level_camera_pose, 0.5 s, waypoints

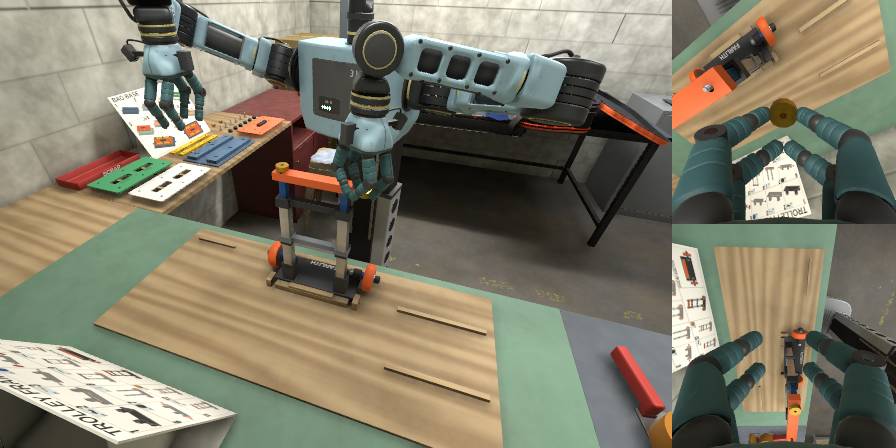R -308 213 655, 1 100 1, 29 -2 96, 40, tips 18 -28 131, 19 28 131, -19 28 131, -19 -28 131. L 47 281 491, -5 100 -5, 64 -1 -77, 22, tips 19 18 131, 19 -20 131, -19 -8 128, -19 8 127. Base. Camera 652, 1 58 81, 100 -3 0
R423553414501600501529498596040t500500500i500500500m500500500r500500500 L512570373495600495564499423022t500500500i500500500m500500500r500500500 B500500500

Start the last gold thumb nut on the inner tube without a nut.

R423553414502600501530498595040t500501499 L504566390495600494583501444007t500493498i500513496 B501500500
